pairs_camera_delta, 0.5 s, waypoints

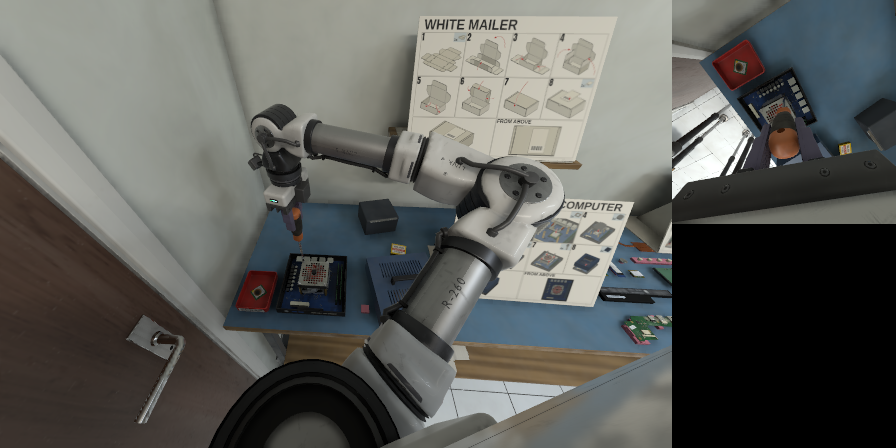R -101 -9 548, 1 70 72, 32 -68 66, 31. Base. Head -16 45. Camera 620, 0 -71 -71

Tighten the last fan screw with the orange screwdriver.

position x=+3 y=+0 z=+2 rotation rx=+0.3 ry=+46.8 rz=+48.0 grip=-10 | head pan=+0.1 tilt=+0.0
